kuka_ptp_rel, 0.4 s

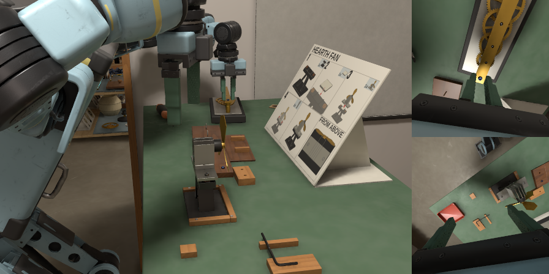R joints 6 109 60 124 -56 106 -108, 345 -342 255, 0 0 -100, 34 94 0, 110. L joints 134 56 -99 95 97 -91 -51, 542 339 89, 1 0 -100, 100 -1 1, 19. Torso joints 337. Base. Camera 295 -996 440, 12 93 -34, 99 -13 -2

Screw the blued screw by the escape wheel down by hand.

L: PTP_REL {A1 0.60, A2 0.17, A3 -0.84, A4 0.11, A5 0.29, A6 0.64, A7 47.11}
